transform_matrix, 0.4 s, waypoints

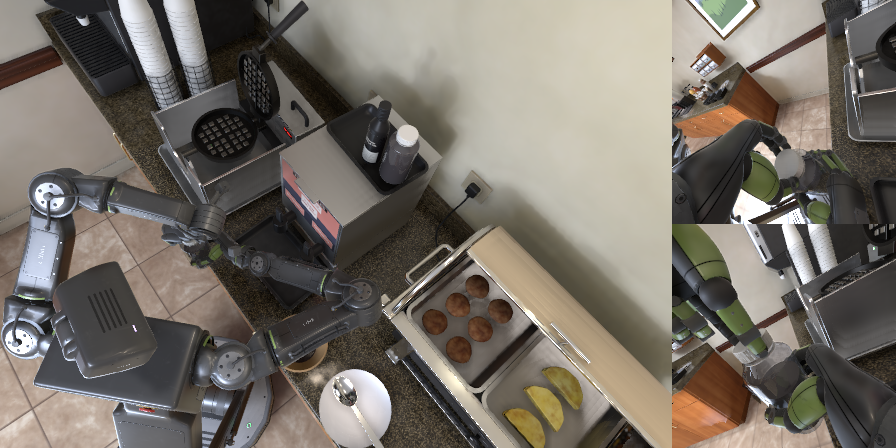R 340 -6 161, -35 85 -40, 92 39 2, 56, tips 17 11 124, 21 81 125, 4 84 125, -13 85 122, -28 82 109. L 344 -14 257, 2 -1 -100, -17 -98 1, 36, tips 15 -21 124, 24 -73 126, 5 -71 125, -10 -43 56, -22 -41 51. Camera -59 -375 1285, 45 -1 -90, 15 -98 9
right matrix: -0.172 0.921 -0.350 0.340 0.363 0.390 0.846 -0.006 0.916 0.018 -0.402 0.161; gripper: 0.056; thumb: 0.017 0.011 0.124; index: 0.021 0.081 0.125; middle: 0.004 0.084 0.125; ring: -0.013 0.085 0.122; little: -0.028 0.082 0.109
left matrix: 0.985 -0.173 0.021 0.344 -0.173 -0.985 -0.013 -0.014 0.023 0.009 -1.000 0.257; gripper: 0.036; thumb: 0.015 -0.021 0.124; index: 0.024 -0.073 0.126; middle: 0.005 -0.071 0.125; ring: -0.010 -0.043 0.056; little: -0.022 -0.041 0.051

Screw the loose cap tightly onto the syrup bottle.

right matrix: -0.178 0.921 -0.347 0.338 0.362 0.389 0.847 -0.007 0.915 0.025 -0.402 0.163; gripper: 0.042; thumb: 0.018 0.057 0.110; index: 0.021 0.054 0.120; middle: 0.005 0.069 0.122; ring: -0.013 0.079 0.121; little: -0.027 0.080 0.110
left matrix: 0.520 -0.854 0.015 0.344 -0.854 -0.520 -0.028 -0.015 0.032 0.002 -1.000 0.256; gripper: 0.022; thumb: 0.020 -0.062 0.107; index: 0.021 -0.049 0.118; middle: 0.005 -0.051 0.117; ring: -0.011 -0.043 0.056
